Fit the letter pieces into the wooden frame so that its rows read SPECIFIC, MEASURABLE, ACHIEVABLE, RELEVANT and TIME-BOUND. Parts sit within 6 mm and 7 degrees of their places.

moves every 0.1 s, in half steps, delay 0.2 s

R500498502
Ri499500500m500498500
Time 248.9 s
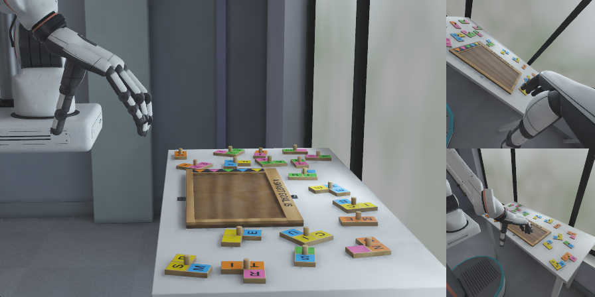C512 R440559567499600501600500509137t521485675i530648677m506649678r482650673l460647646e390440645

Ri497500500m500473498r500485502l500497502
Ri494500500m501437479r501441491l502469509
Ri493500499m502422446r502416458l509424494
Rm503443439r503428424l511413455
Rm502476455r501466433l506444432
Rm501495482r501493464l502483451
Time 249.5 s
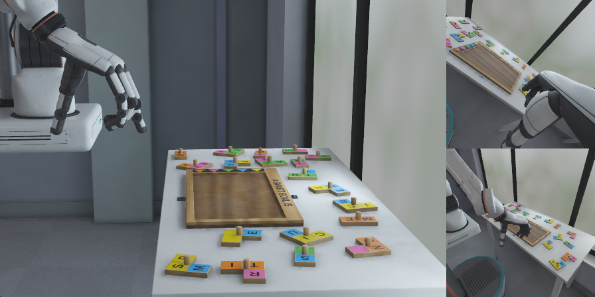C512 R440559567499600501600501509104t521484675i523646677m507574641r484575648l466590651e390440645

Rm500498491r501500491l501500480
Rm500500494r501500497l501502494
Rm500500495 B500496500
Rl500501496 B502486499
B503473499
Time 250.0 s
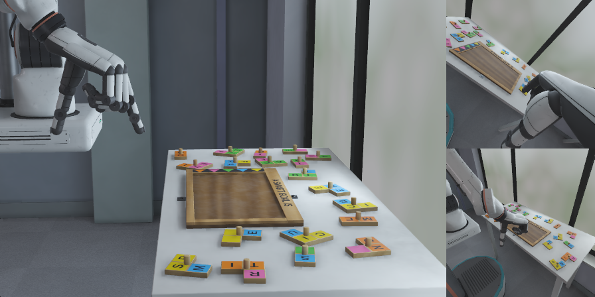C512 R440559567499600501600500509097t521484675i522643678m508562607r486557595l470555587e390440645

R502502496 B504460498
B505449498
B507443497
B507439497
B507439497
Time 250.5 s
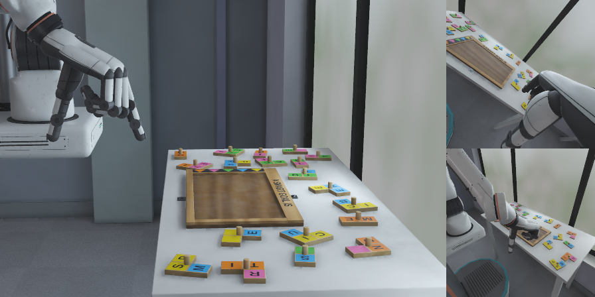C512 R443559548500600500600500508097t521484675i522643678m508562606r486557594l470555585e393440629

B506442497
B505447497
B505456498
B504468499
B502481499
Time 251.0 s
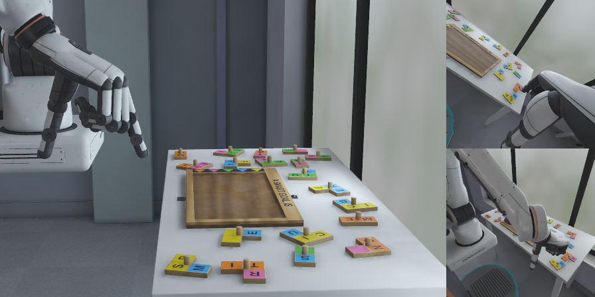C512 R447559516499600501600500507097t521484675i522643678m508562606r486557594l470555585e399440597

hold
hold
hold
hold
hold
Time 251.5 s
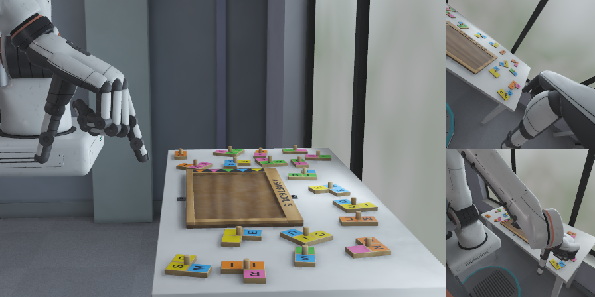C512 R448559509499600501600500507097t521484675i522643678m508562606r486557594l470555585e401440588

hold
hold
R504496502500498500500t500501500i499501500
R514492504500494500500t500506501i499495500
R532488510500482500500t500512501i500490500
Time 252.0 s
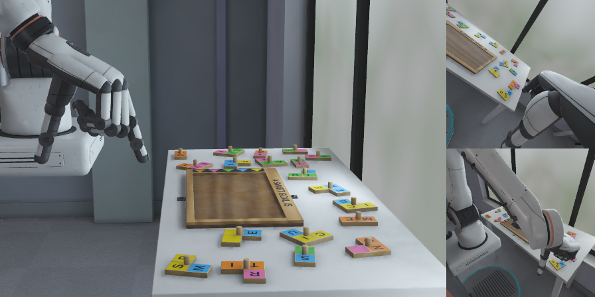C512 R448559509499600501600500507097t521484675i522643678m508562606r486557594l470555585e401440588

R554486514500470500500t500515501i500488500
R578484520500460498500t500513501i500489500
R592482522500452498500t500513500i500488500
R600480524500448498500t500512500i500488500
R600480524502448498500t500511500i500489500
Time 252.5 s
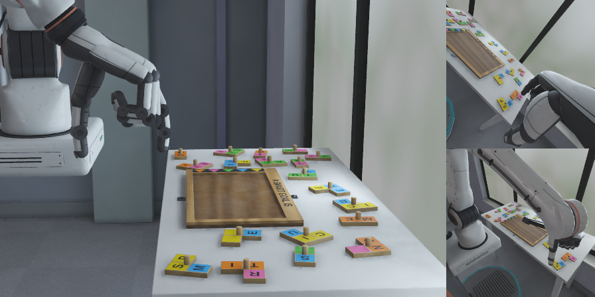C512 R462556512500600500595500532073t522502677i521628678m508562606r486557594l470555585e405442584

R584480520502456498500t500511500i500488500
R564478516502466498500t500510500i500488500
R538480510502480498500t500509500i500488500
R518484506502490498500t500510500i500488500
R506490504t500510500i500488500
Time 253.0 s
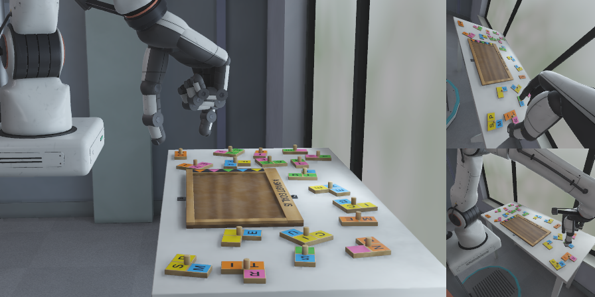C512 R484550517500600501574500567046t522519677i521609678m508562606r486557594l470555585e417447575

R500494502t500510500i500487500
Rt500510500i500487500
Rt500511500i500494500
Rt500511500i500494500
Rt500503500
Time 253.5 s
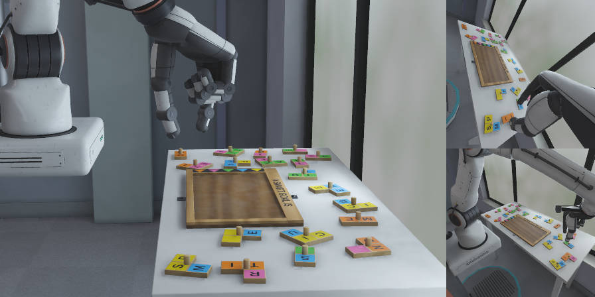C512 R486549517500600502572498569022t522534677i522591679m509562605r486557594l470555585e418448574

Rt500507498i501488497m500500498r500501498l501501498
R498498504t500502500i500499500m501500500r500501500l501500500
Rt500504500i500502500m500500501
Rt499502501m500500501r500500501
hold
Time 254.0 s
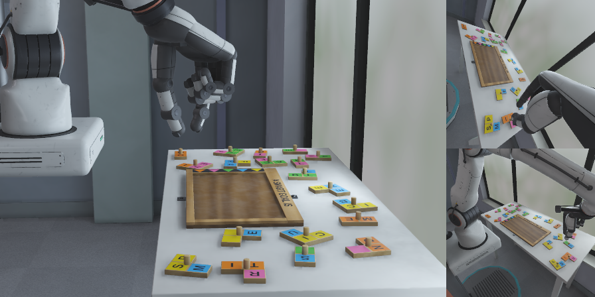C512 R486549517500600502572498569008t522543676i522583678m509562605r486557593l470556584e418448574

hold
R500500502t500501500
R500508502e500510500
R498518502e500522500
R498528502e498532500
R498538502e500538500
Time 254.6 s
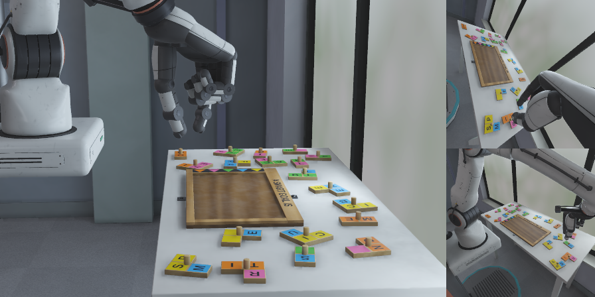C512 R486550517501600502572498569008t521546677i522587678m509562606r486557594l470555585e418449574

R500548502e500542498
R500550502e502544498
R500544500e500542498
R498540502e500540500
R498538502e500540500
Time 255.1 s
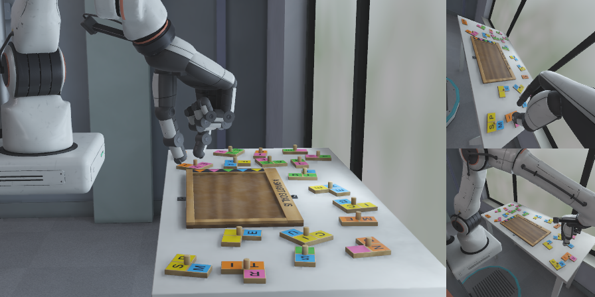C512 R486561517500600502572498569008t521546677i522587678m509562606r486557594l470555585e418459574

R500536502e498540502
R500538500e500542500
R498540502e500542500
R498542502e500542500
R500538502e500540500
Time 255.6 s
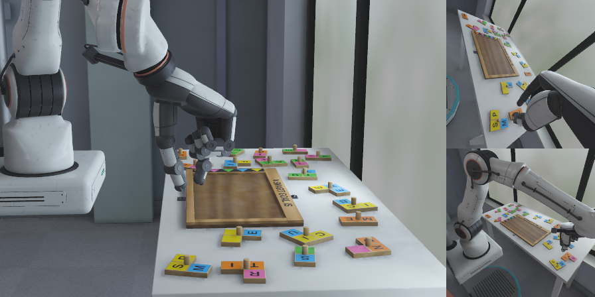C512 R486572517501600502572498569008t521546677i522587678m509562606r486557594l470555585e418471574

R500538502e500540500
R500540502e500540500
R498538502e500540500
R498538502e500540500
R498538502e500540500
